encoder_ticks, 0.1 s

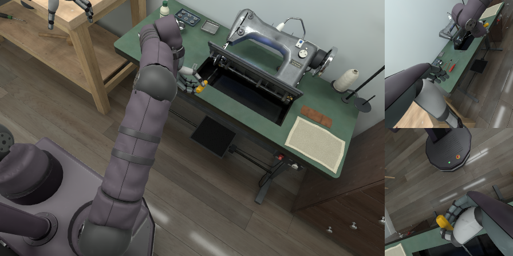R joints -24 62 6 69 -46 87 -70, 655 -106 903, 24 -87 -43, -43 30 -85, 16, tips 14 25 139, 20 57 140, 4 56 140, -12 52 136, -27 53 120. L joints 29 1 15 103 9 45 -53, 519 379 1024, 0 0 -100, -88 48 0, 114, tips 15 25 137, 21 -109 140, 4 -110 141, -13 -110 136, -28 -109 119. Torso joints 458. Camera 80 -315 1646, 47 16 -87, 53 -84 14
1772,2751,2114,2829,1529,3039,1249,16,14,25,139,20,57,140,4,56,140,-12,52,136,-27,53,120,2381,2065,2224,3221,2156,2556,1441,114,15,25,137,21,-109,140,4,-110,141,-13,-110,136,-28,-109,119,458

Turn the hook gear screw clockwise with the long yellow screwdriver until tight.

1763,2836,2088,2753,1474,3061,1228,1,14,55,129,19,39,132,5,45,135,-12,47,134,-27,53,120,2381,2064,2224,3221,2156,2556,1441,114,15,25,138,21,-110,140,4,-110,141,-13,-110,136,-28,-111,118,458
